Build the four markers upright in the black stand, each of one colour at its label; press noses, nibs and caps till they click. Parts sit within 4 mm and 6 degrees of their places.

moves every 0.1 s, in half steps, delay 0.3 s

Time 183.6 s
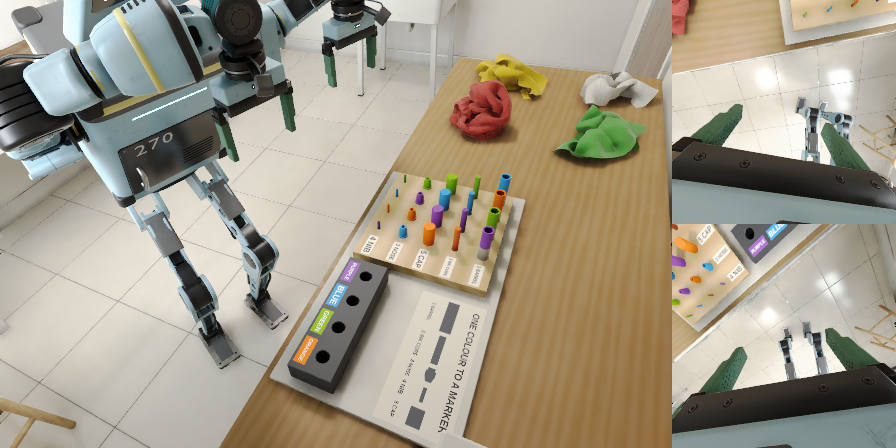C544 R457611410500600500425499434110e388569379 L497621489500600500424500435110e498584563

hold
B503498500
B510492500
B519485500
B528478500
B535472500
B540468500
B541467500
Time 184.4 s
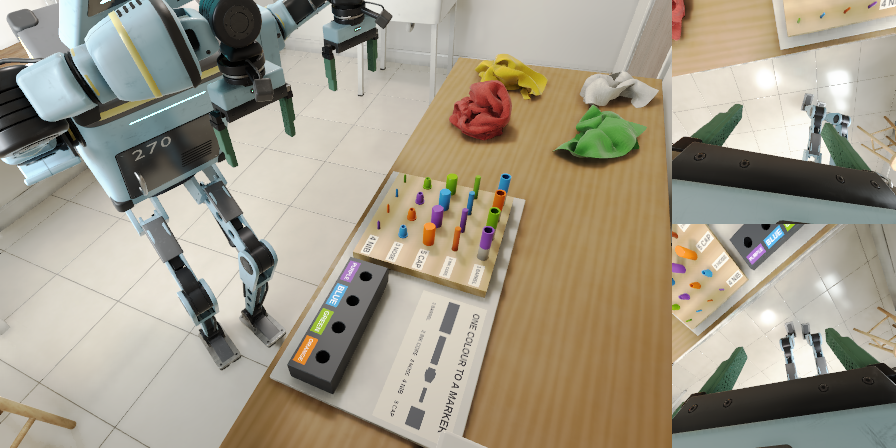C544 R458611404500600499425499434110e388569374 L497621482500600500424500435110e499584558

B540468500
B536472500
B531476500
B523482500
B514489500
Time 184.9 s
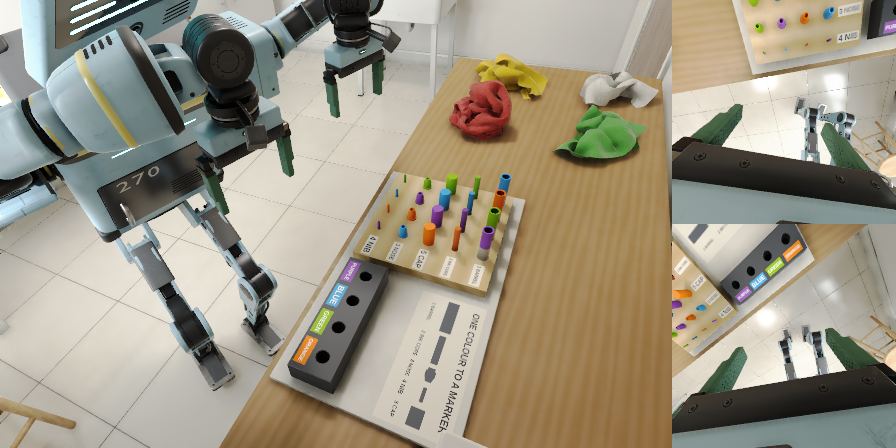C544 R459611375500600500425500434110e390569347 L499621454500600500424500435110e500584532

hold
hold
R485498492 L500500504500500500460 B500500500
R469500471 L500500500500500500460
R452502449 L499500494500500500460
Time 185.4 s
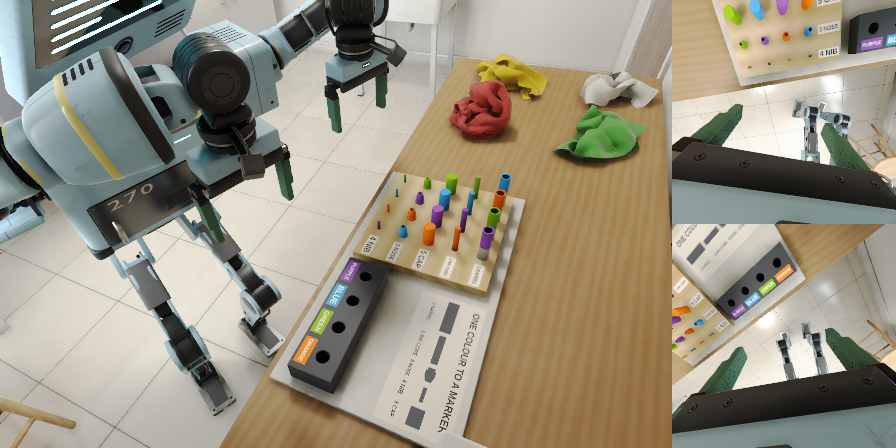C544 R460611364500600500425500434110e390569333 L499621443500600500424500435110e501584518

R438500443 L499500498500500500460
R431498444 L499500503500500500460
R431500439e424504457
R432502437e426504463
R433500438e425510465
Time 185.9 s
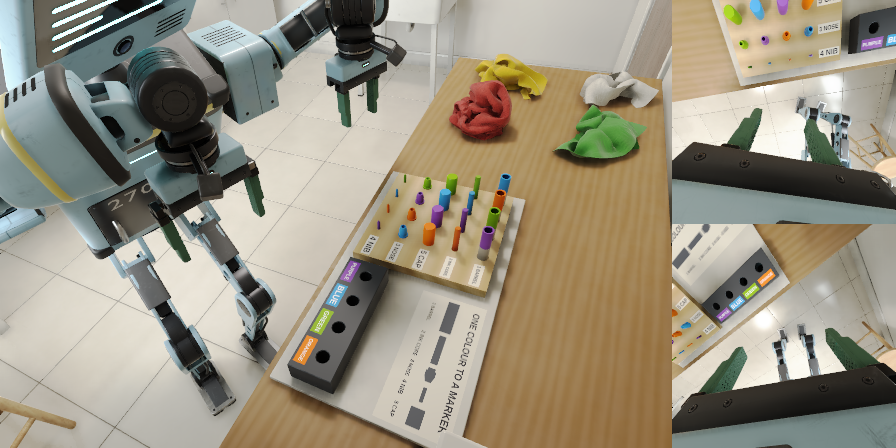C544 R448611354500600500425500434110e380570325 L499621443500600500424500435052e501584518

R434500440e427514469
R434498440e427514473
R433500438e424516477
R434500440 L500500500
R447500451
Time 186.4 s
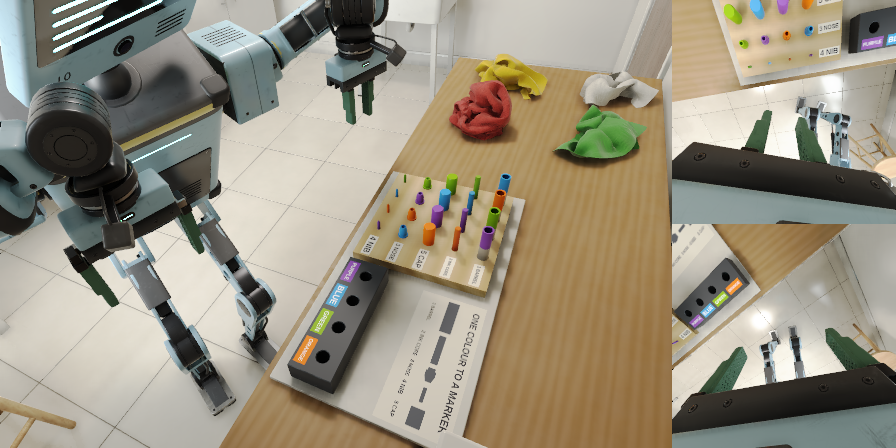C544 R429611338500600500425500434110e360572315 L499621443500600500424500435034e501584517

R461500466
R482500483
R495500496
hold
hold
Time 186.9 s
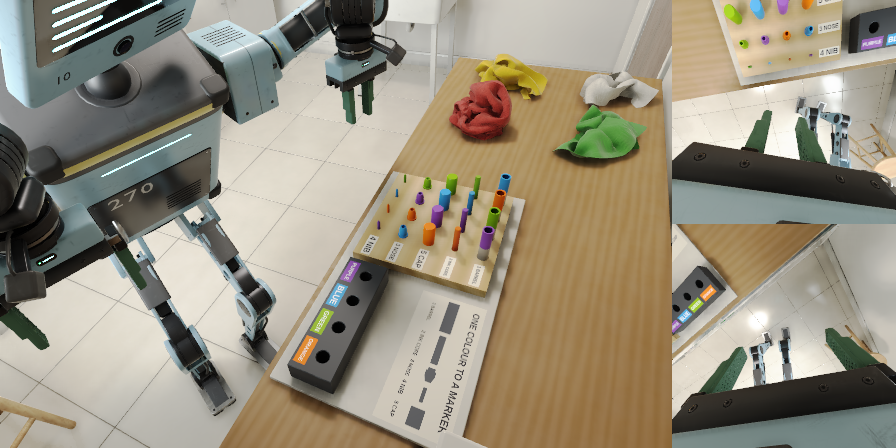C544 R415611325500600500425500434110e343577311 L499621443500600500424500435034e501584518

hold
L499500498
L497502495497496504500
L494504492493492508500
L489506488490488512500
L486506483487486514500e498510505
L481506476485482519500
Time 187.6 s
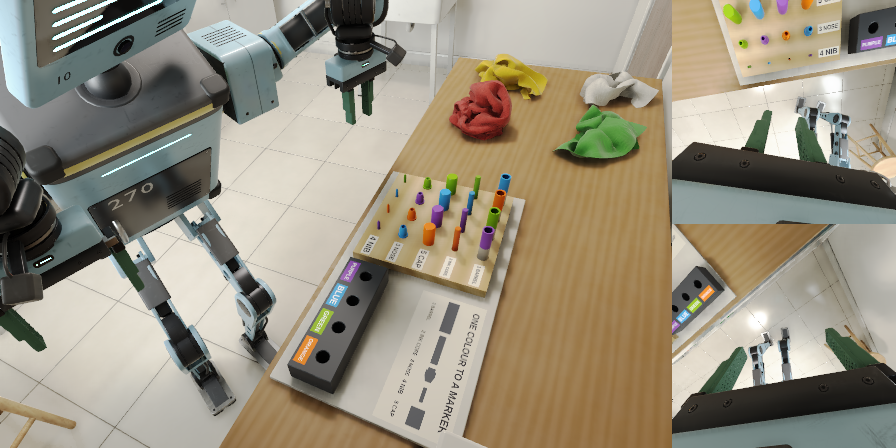C544 R415611325499600500425499434110e342577310 L499621442499600499425499434034e501584517

L478504471484476525500
L477502465481472528500e501520506
L474498460479468534500e500522509
L472492456479466541500e502528508
L474486451477462546500e504538507
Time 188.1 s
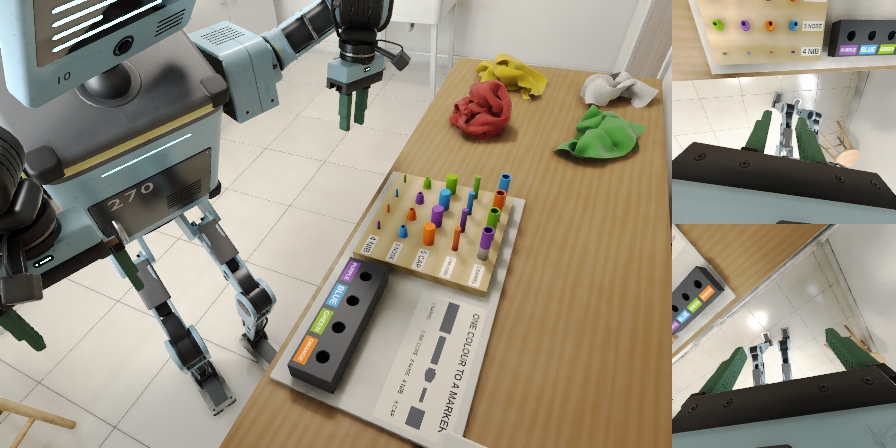C544 R415611325500600500425500434110e342577310 L494623437484598486438479424034e501588519

L475478445478458553500e505540504
L479470443481456558500e505540504
L487462441482454564500e505546502
L495454439484452572500e506550499
L505446438486452580500e503550496
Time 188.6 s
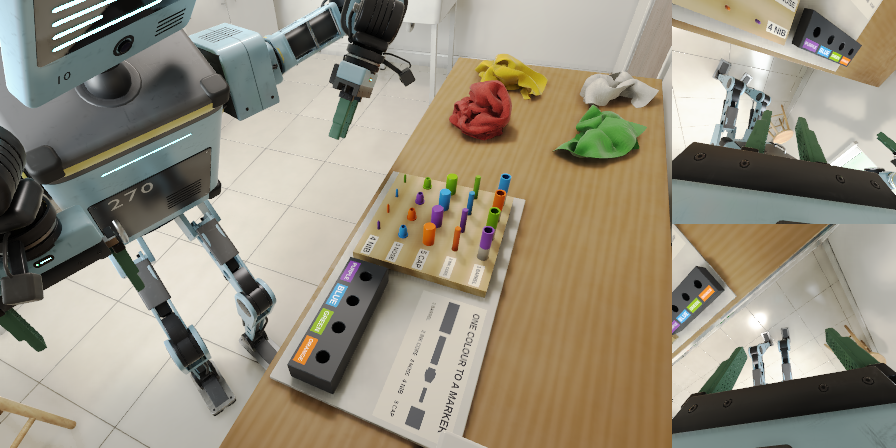C544 R415611325499600500425499434110e342577310 L487620424456580459482447417034e502595521

Re500502500 L517440439490452587500e506550494
L531440440492454595500e509554486
L546440441495458600500
L563450444498462606500
L578458447500466611500
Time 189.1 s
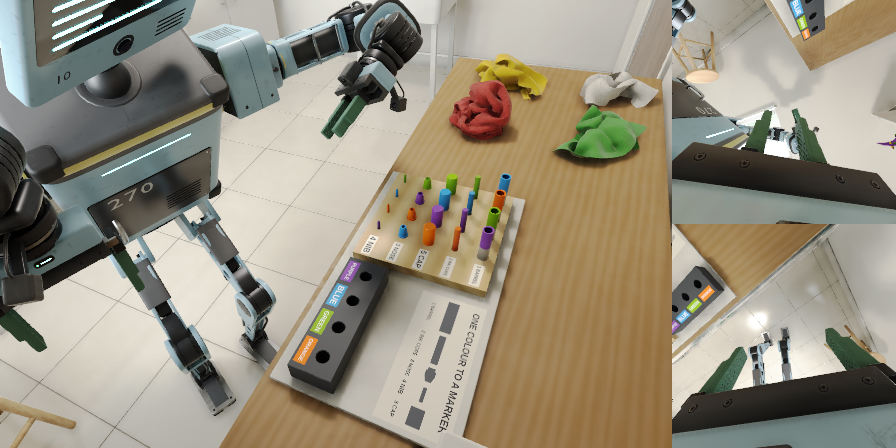C544 R415611325499600500425499434110e342577310 L486606408440535428556454431034e503607520

L591472449503468616500e507546476
L602484450503472619500e508540473
L612500451503474619500e511534469
L620516454505474615500
L626528460506472613500
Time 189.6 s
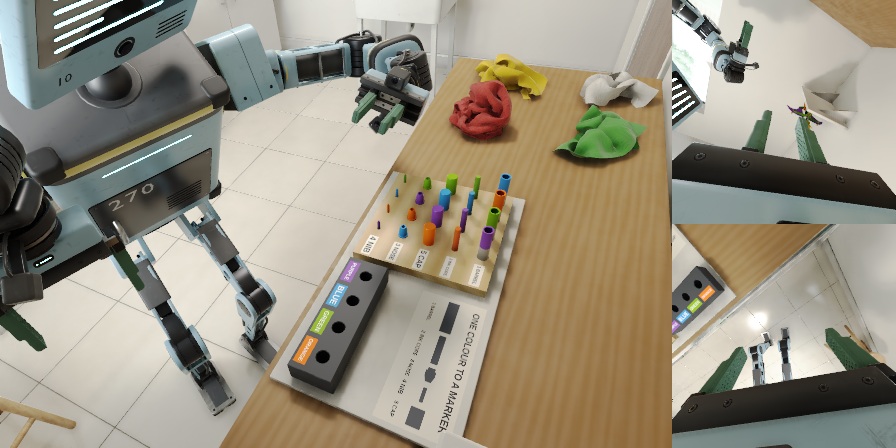C544 R415611325499600500425499434110e342577311 L503593393461483410583535457034e505622515

L627540466505472611500
L623554471506472608500
L609568475507470605500
L593582479508468604500
L576592484510468599500e518490461
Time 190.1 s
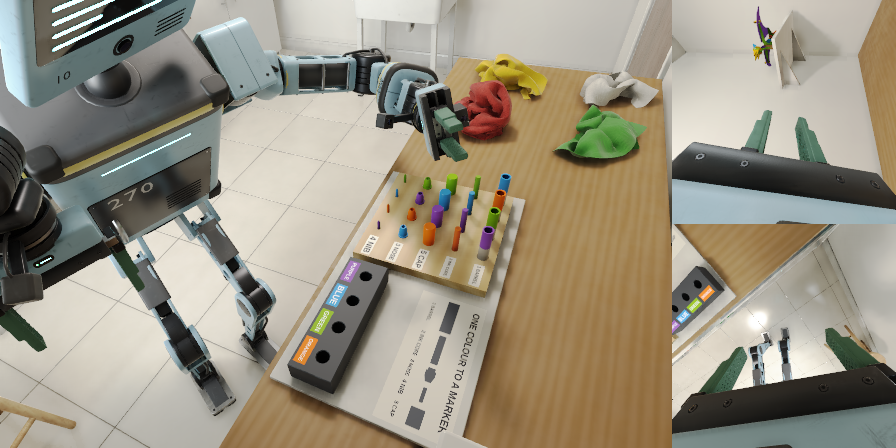C544 R415611325499600500425499434110e342577310 L535597379511474404511596475034e509628505

L562596492513468595500e517482464
L547594502516466589500e516476466
L533586514517464579500e513474470
L526574527518462572500e513470473
L520560537520462562500e511464478
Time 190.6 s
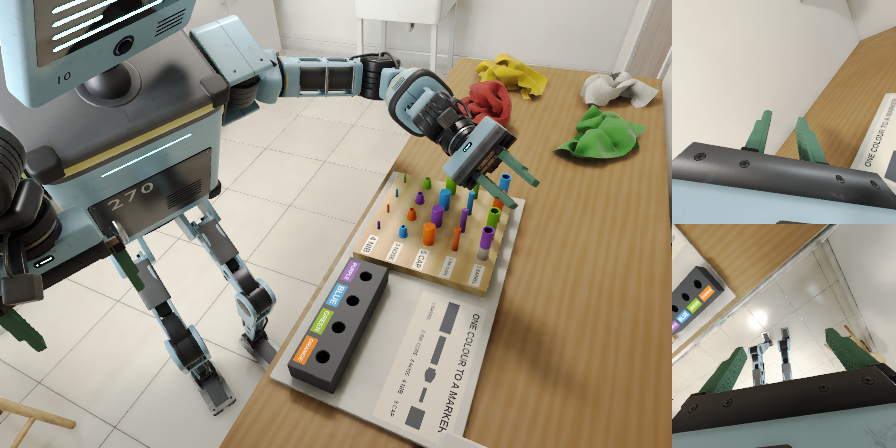C544 R415611325499600500425499434110e342577310 L559620372544515412431569477034e514625495

L515548544521464557500e508466482
L509538550521464552500e508462485
L502530554519464549500e505464488
L495520555519466544500e502468492
L489512556520468541500e502466492
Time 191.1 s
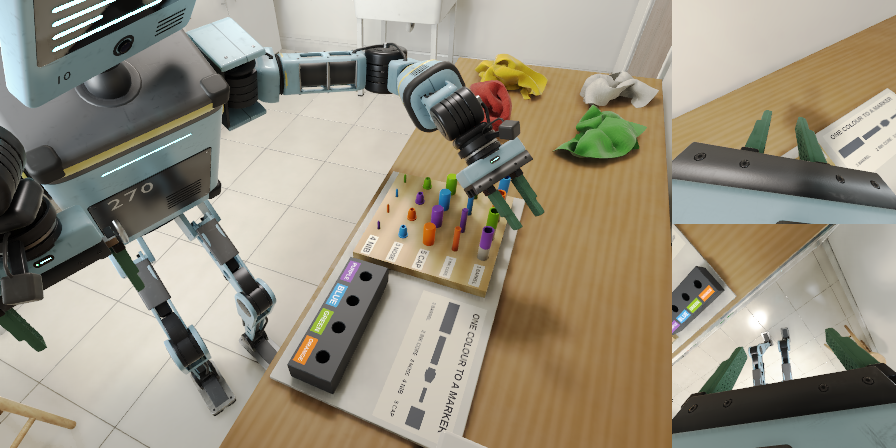C544 R415611325499600500425499434110e342577310 L566639379546561435412521458034e517617488

L487510557521468539500e502464492
L486502558521470534500e502468492
L485498556519472531500e499474498
L483496557520474528500e498474501
L484492554519478526500e500474500
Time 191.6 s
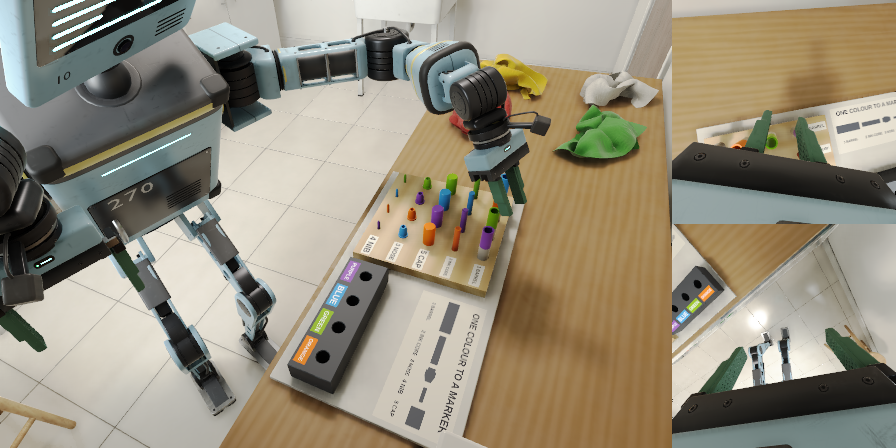C544 R415611325499600500425499434110e342577310 L565644394531588463426498433034e518607486

Re500500500 L484492551517480523500e499478498
Re500500500 L486490546518482520500e497480499
L487490543516486517500e496482502
L488490536512488514500e498484501
L489490531509490513500e498486501
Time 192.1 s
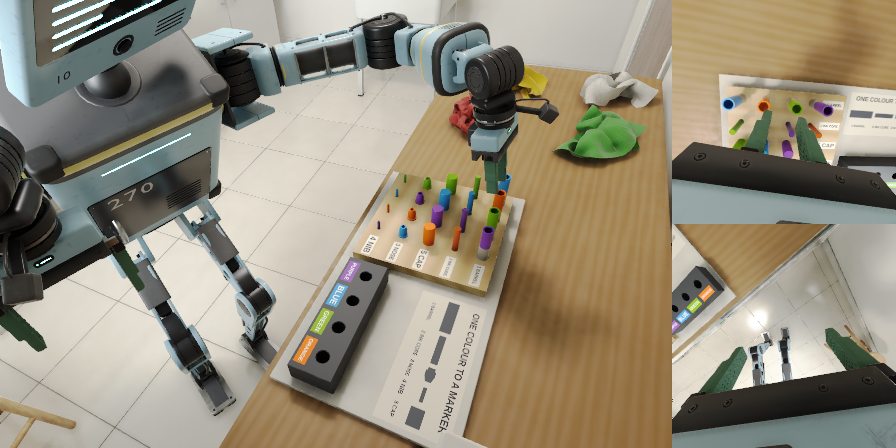C544 R415611325499600500425499434110e342577310 L562643409514598486444496417034e518601485

L490490524508492511500
L493494517506494508500
L496496509
L499498503501498502500
hold
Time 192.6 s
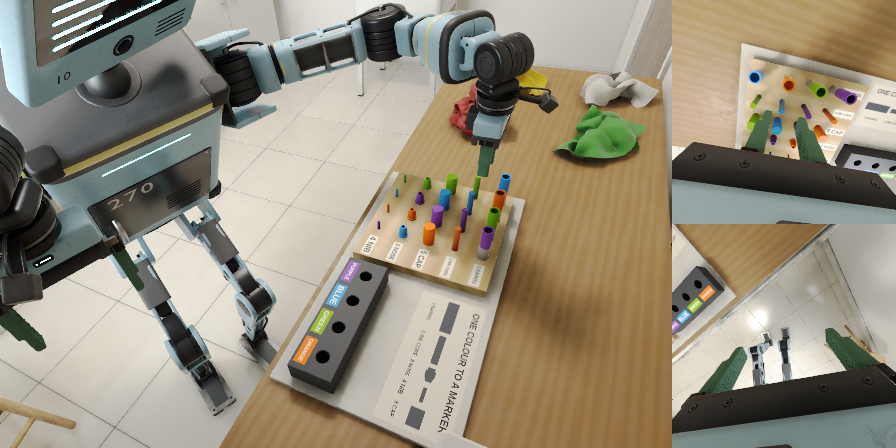C544 R415611325500600500425500434110e342577310 L559641419502600498454499411034e517597486

L500500500
hold
hold
L508504498
L520508494
L533520489502500499500
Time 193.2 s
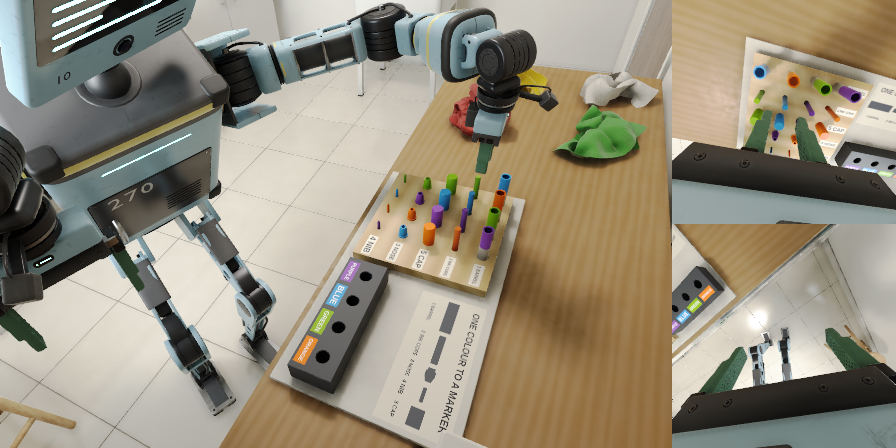C544 R415611325499600500425499434110e342577310 L558640420500600500456500410034e517596486

L544538485
L538544486
L521536493
L506522499
hold
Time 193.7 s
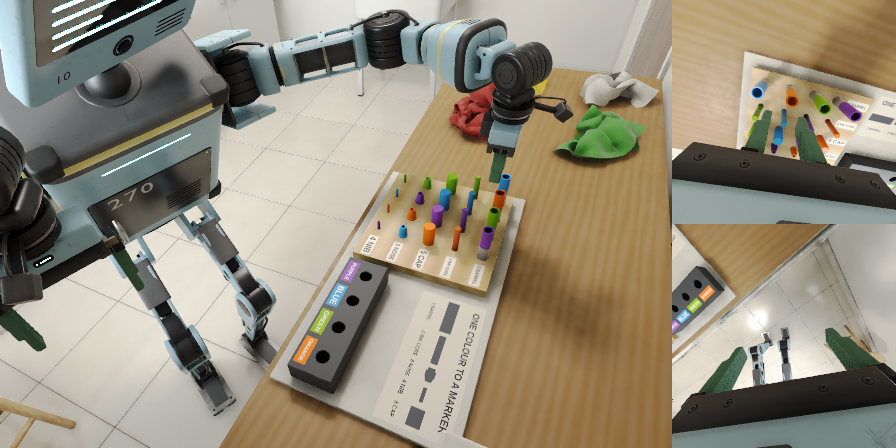C544 R415611325500600500425499434110e342577310 L566646417500600501456500410034e518598479

hold
hold
L502500499
L501504493498500496500
L500508487
L500510487499500498500
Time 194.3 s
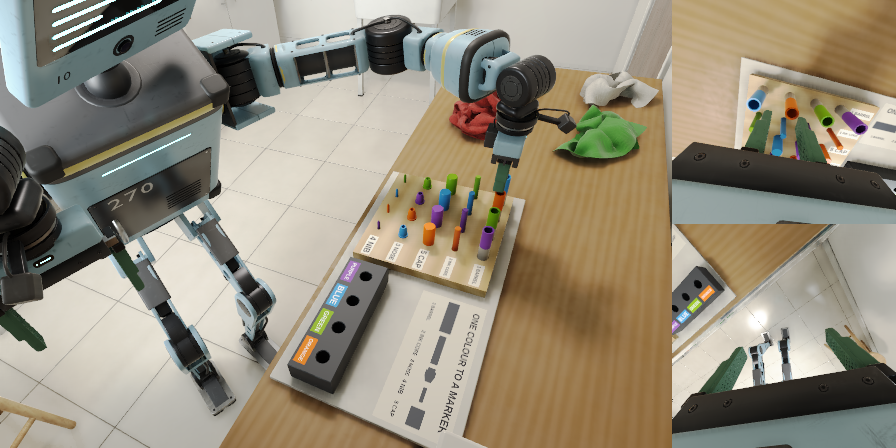C544 R415611325500600500425499434110e342577310 L568650417500600500456500410034e518600477

L502516487
L502530495
L500542500e501512502
L501538502e499504503
L500524500e500502500
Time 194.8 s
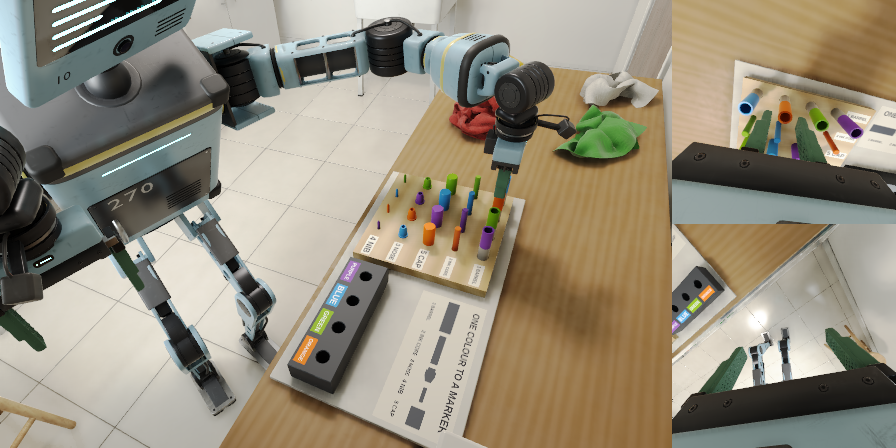C544 R415611325500600500425499434110e342577310 L568652414502600499456500410034e519601476

L500510500e500502500
Le499504503
L500498500499500498466
L500500500
L500500500500500500500
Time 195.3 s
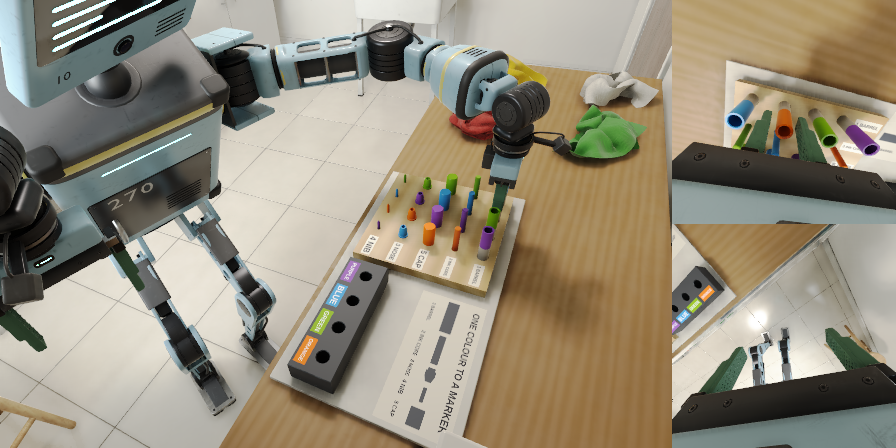C544 R415611325499600500425499434110e342577310 L568660414501600499456500410034e519602476

L500500500
L500498500
L500486500
L500468500
L500440500
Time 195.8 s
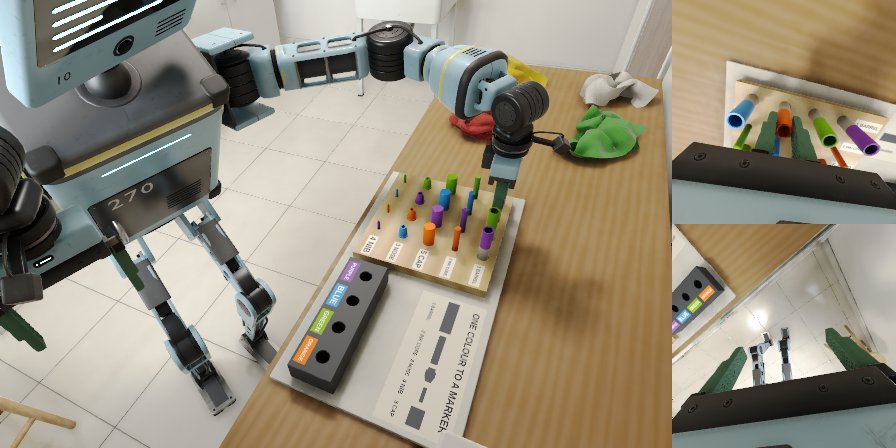C544 R415611325500600500425499434110e342577310 L568660414502600499456500410020e519603476

L498416496
L487406489
L475404475
L457420457501500502500e493462479
L440438444e495464473
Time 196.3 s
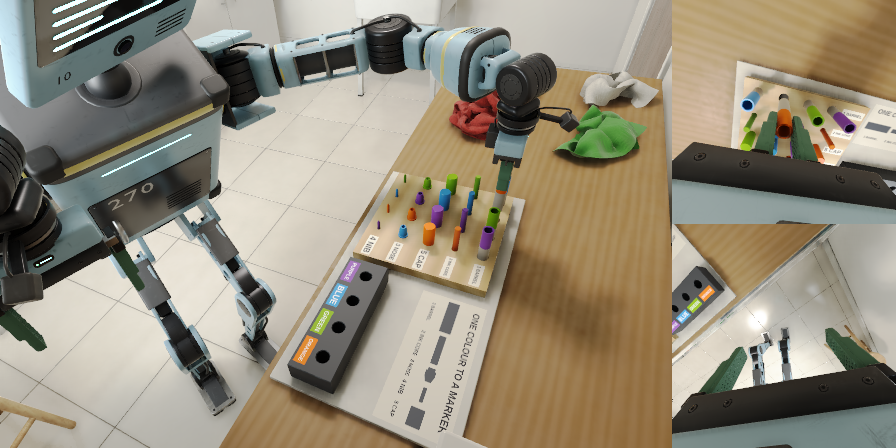C544 R415611325499600500425499434110e342577310 L567645414502600499456500410020e518599476

L429456436e495472473
L425472431
L423484428
L422492426
L420498427
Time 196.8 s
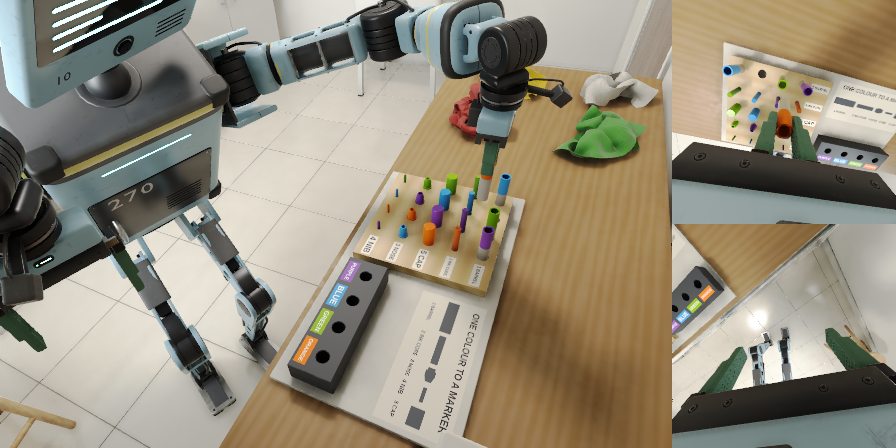C544 R415611325499600500425499434110e342577310 L552628401502600500456501410020e517589470

L420504427e492488452
L422508426
L422510426
L422514426
L422518426e482498437
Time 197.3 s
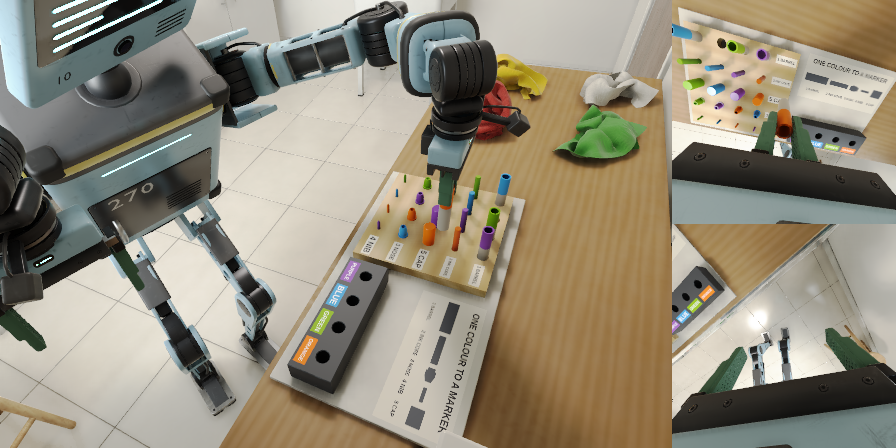C544 R415611325499600500425499434110e342577310 L530627381502600500456500410020e515587459

L421520429e479496439
L422522431e476500434
L424524430e472506431
L423526428500500500500e466506428
L424528430
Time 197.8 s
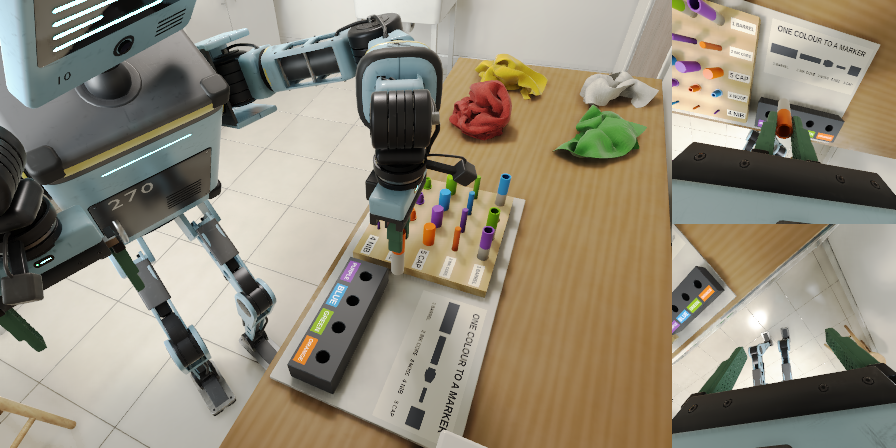C544 R415611325499600500425499434110e342577310 L507631362501600499456500410020e511586442

L426532431
L431534435
L438534443
L456530460
L476522477e481506476
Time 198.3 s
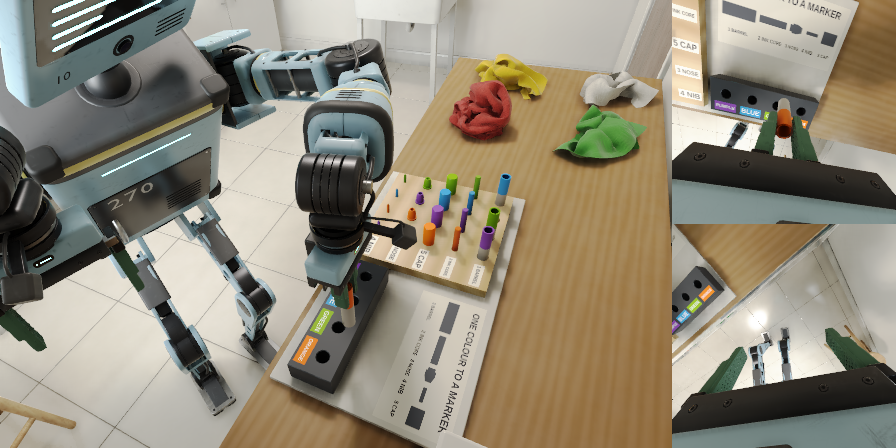C544 R415611325499600500425499434110e342577310 L486639344501600500456500410020e501589423

L491512491
hold
hold
hold
L497504504
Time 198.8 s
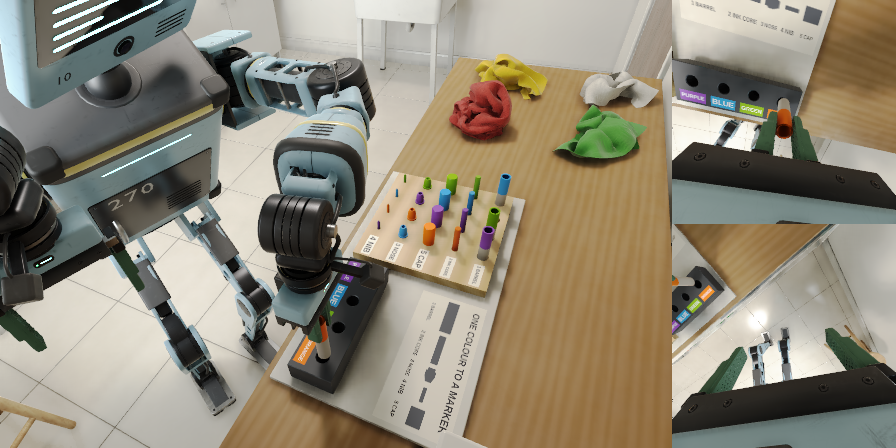C544 R415611325499600500425499434110e342577310 L477645336501600500456500410020e493592413

L495508507
L495512507
L496514505
L498516501
L500518500
L500520500
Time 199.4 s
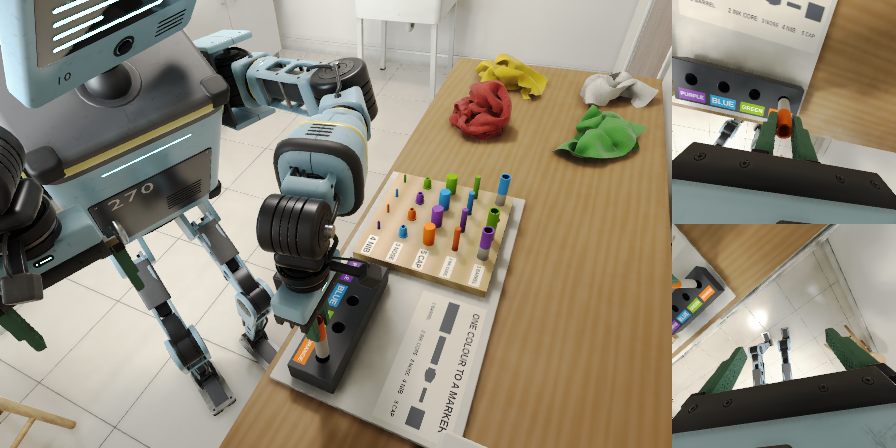C544 R415611325500600500425499434110e342577310 L476647338501600499456500410020e494593414

L500522500499500498500
L500528500
L500532500
L502528499
L500522500
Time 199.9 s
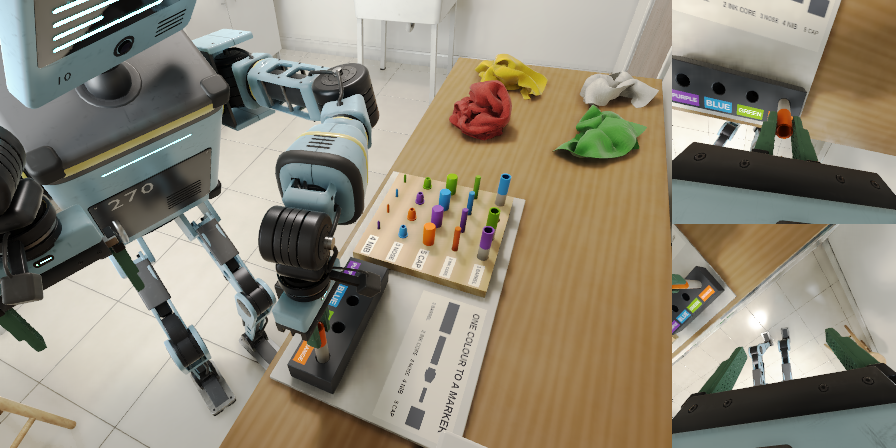C544 R415611325499600500425499434110e342577310 L476652338501600499456500410020e495595414

L501516502
L501508502
L500502500
L500502500502500499500
hold
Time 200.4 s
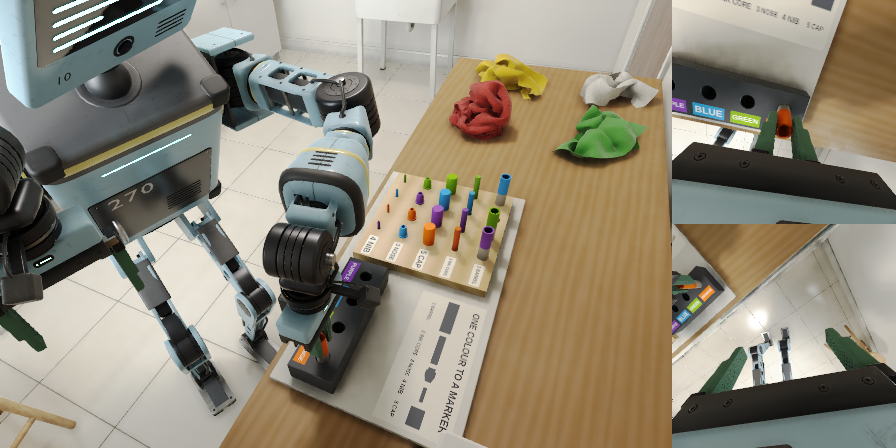C544 R415611325500600500425499434110e342577310 L476659338501600499456500410020e496599414

hold
L500500500500500500510
hold
hold
hold
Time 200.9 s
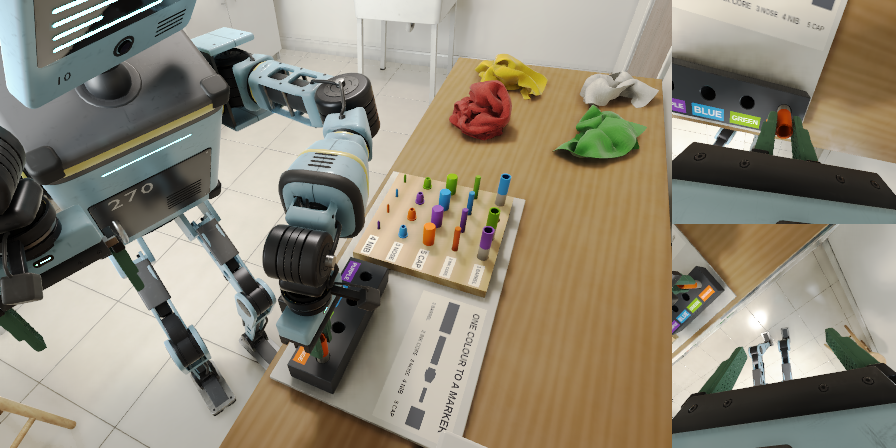C544 R415611325500600500425499434110e342577310 L476659338501600499456500410020e495599413

L500498500
L500488500
L500472500e497482499
L500454500e496470502
Re498498501 L501444502e497468504
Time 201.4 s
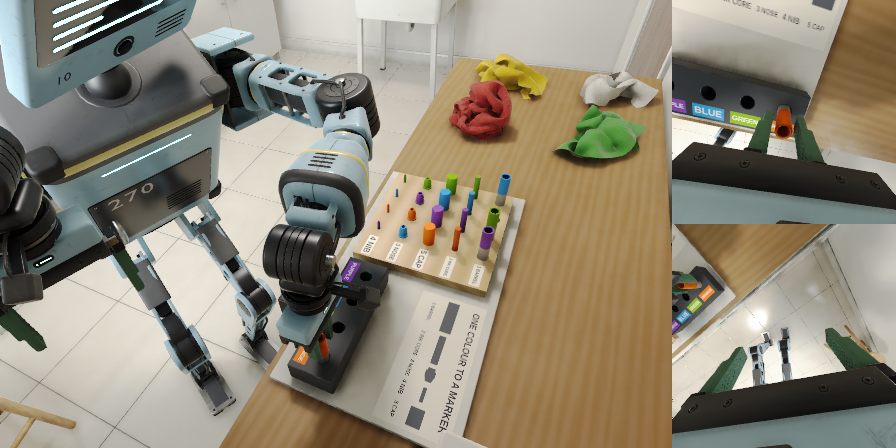C544 R415611325499600500425499434110e342577310 L476659338501600499456500410030e496599414

L513454511e507478512
L528468523e519484526
L551480541e534486546
L569488556501500502504
L577492563
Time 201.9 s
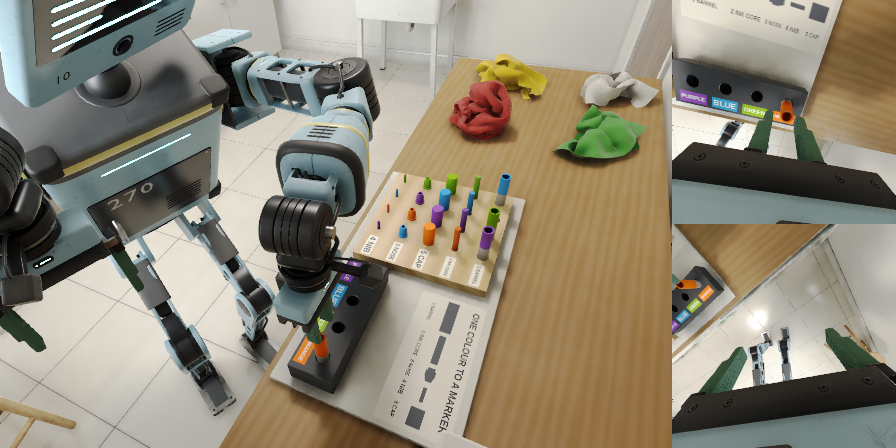C544 R414611325499600500425499434110e342577311 L478647339502600499456500410030e496593415

L580494564
L582496565e537498569
L582498565e532500569
L581500566e528500565
L580502564
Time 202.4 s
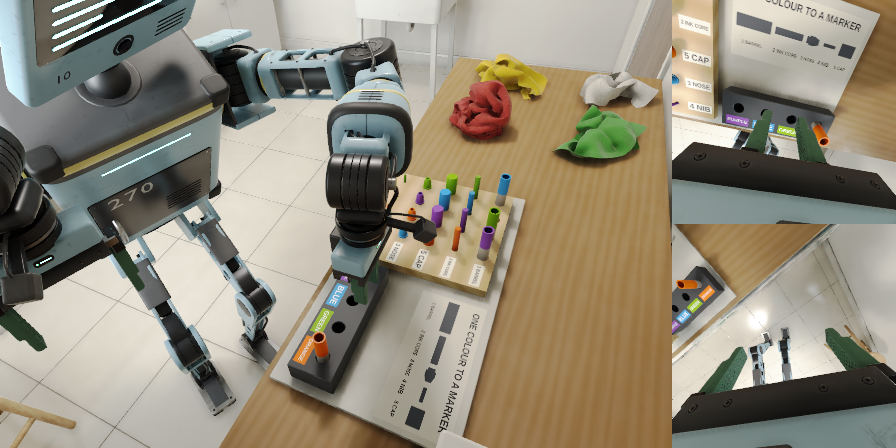C544 R415611325500600500425500434110e342577311 L498644354501600499456500410034e507592430

L581502566
L581504566
L581504566
L580504564e510504549
L580504564e507500546
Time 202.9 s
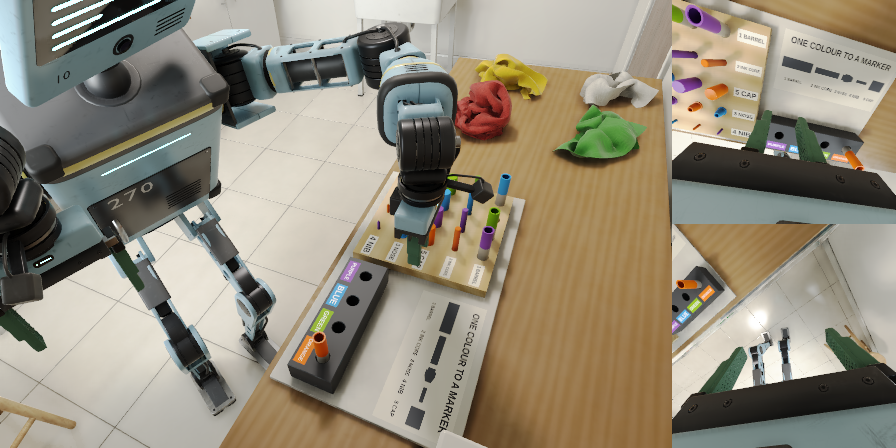C544 R415611325500600500425500434110e342576311 L521644371501600499456500410034e514593448

L580506564
L580510564
L580510564
L573514561
L565516554
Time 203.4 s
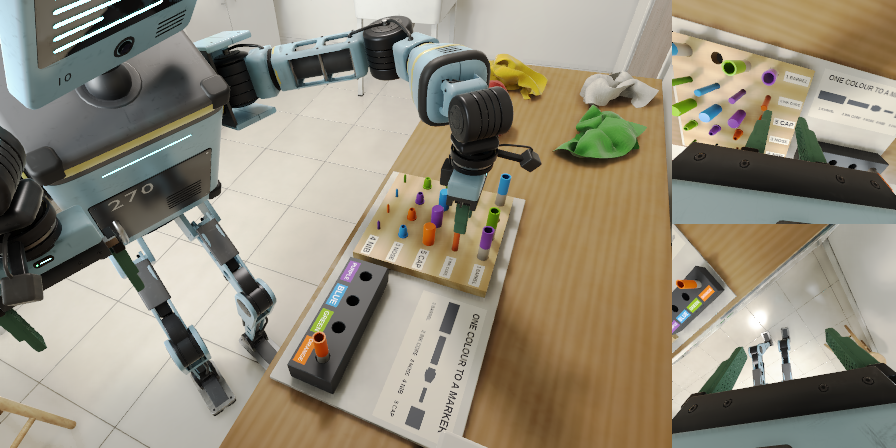C544 R415611325500600500425500434110e342577311 L543646388501600499456500410034e518595461

L546516539e501504511
L526514523
L511508508
hold
hold
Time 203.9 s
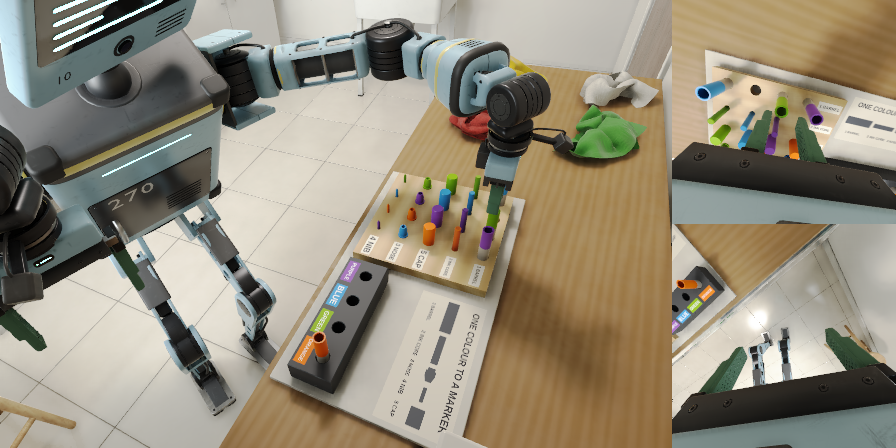C544 R415611325500600500425499434110e342577311 L561649401501600500456500410034e518598467

hold
L499508498
L499520498
L499536498
L500546500
L501538502
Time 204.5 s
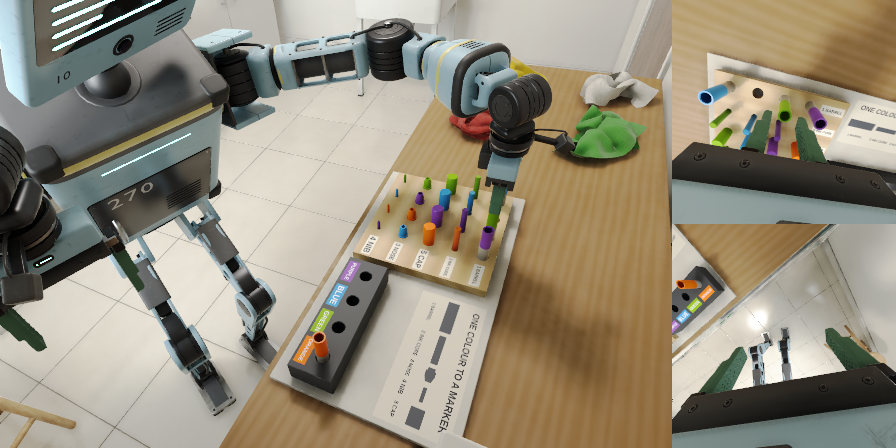C544 R415611325499600500425499434110e342577311 L561651402502600500456500410034e519599468

L500522500
L500508500
hold
L500500500500500500466
hold
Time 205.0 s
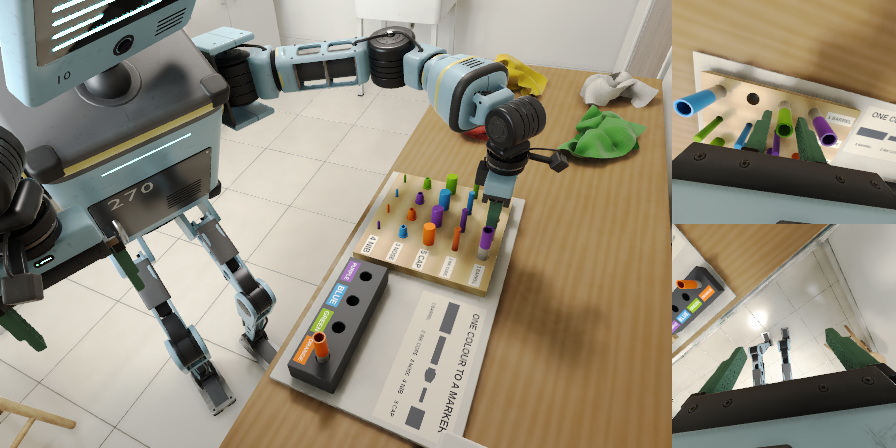C544 R415611325499600500425499434110e342577311 L561660401501600500456500410034e519602468

hold
hold
L500498500
L500488500
L500470500
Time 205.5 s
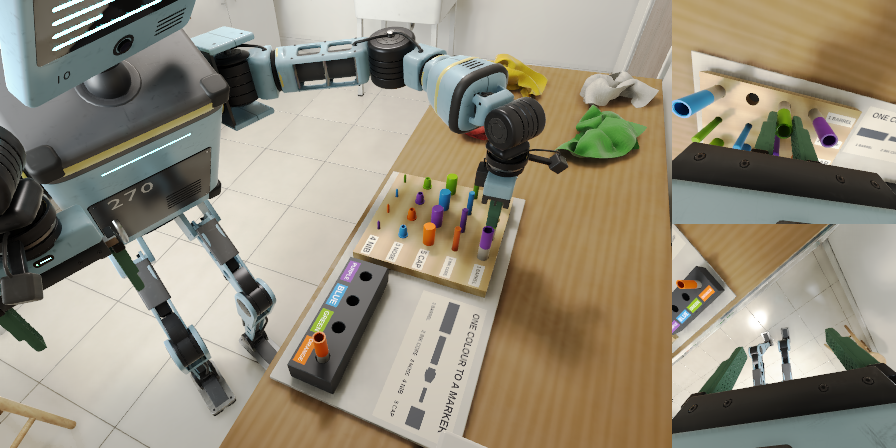C544 R415611325500600500425499434110e342577311 L561660401501600499456500410020e519603468

L500440500
Re500500500 L499416498e495462496
L493408495e494456492
L482410487498500501500e494460489
L459428470
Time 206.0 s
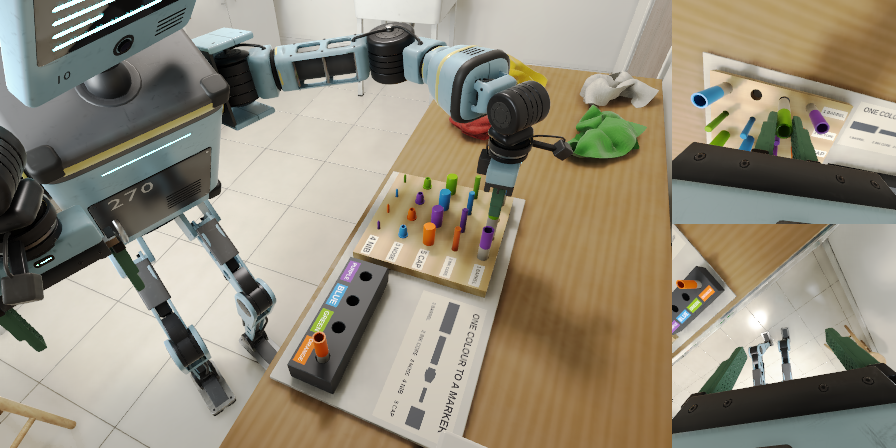C544 R415611325499600500425499434110e342577311 L561648401502600499456500410020e518598468

L437446454
L421466442
L415482439501500502500
L413492440e494484472
L411500439
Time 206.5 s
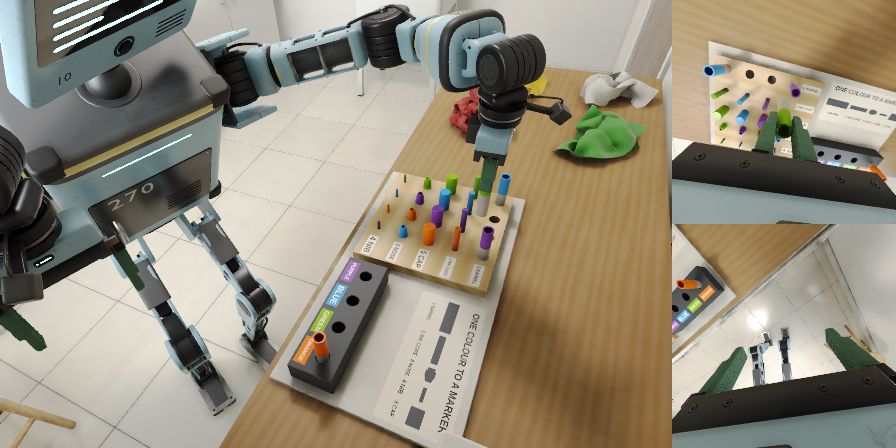C544 R415611325499600500425499434110e342577311 L550631394502600499456500410020e517591465

L411504439
L412510438
L413514440e489492454
L412516438
L413516440500500500500
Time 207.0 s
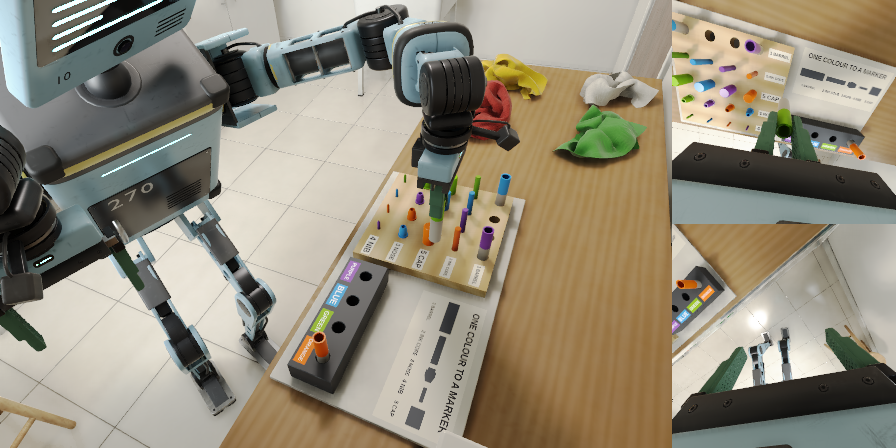C544 R415611325499600500425499434110e342577311 L526630379501600499456500410020e515588457

L413522440
L416526441
L416530441e474500439
L423532446
L432536453
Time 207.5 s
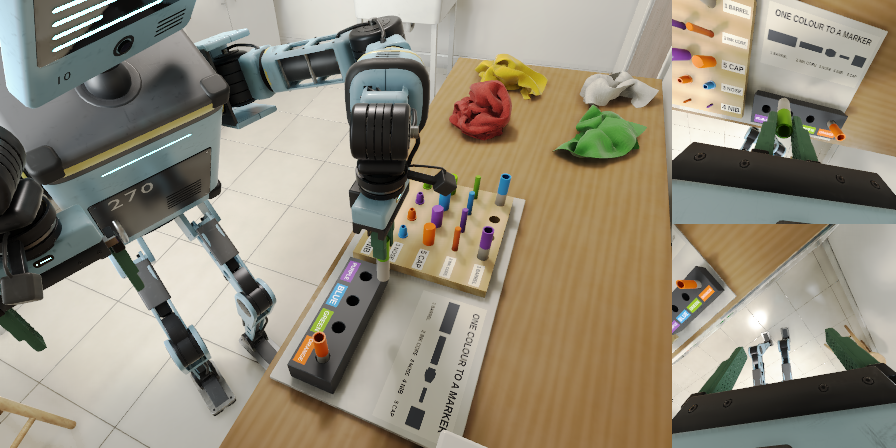C544 R415611325499600500425499434110e342577311 L501635363501600500456500410020e511587442

L453536468500500500500
L477526483
L493514495
hold
L500500500
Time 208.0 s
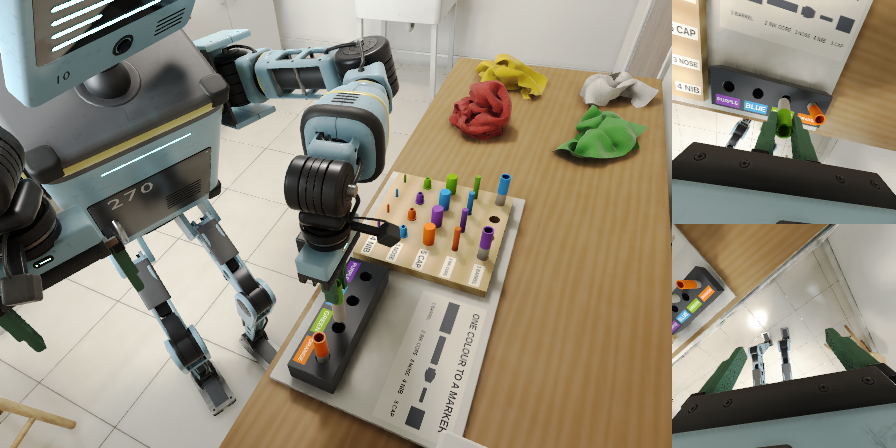C544 R415611325499600500425499434110e342576311 L483644351501600500456500410020e505590428

hold
hold
L500508500
L501516502
L501520502
L500518500
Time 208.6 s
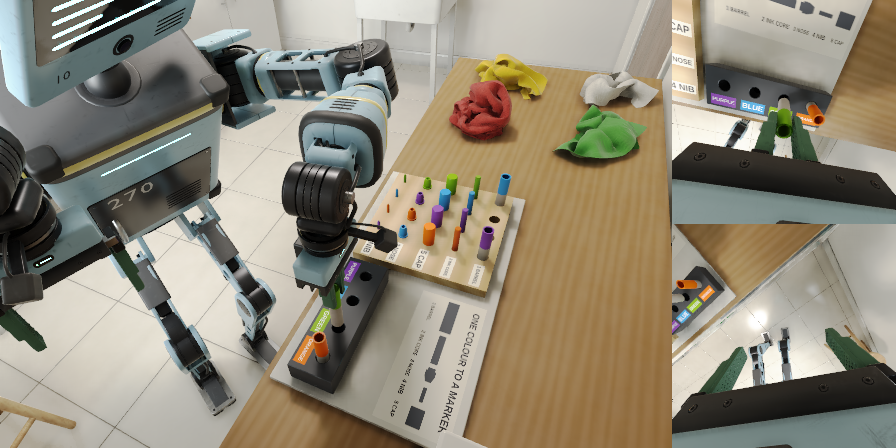C544 R415611325499600500425499434110e342576311 L483646351501600499456500410020e504591427

L500520500
L500524500
L500528500
L500530500
L500528500
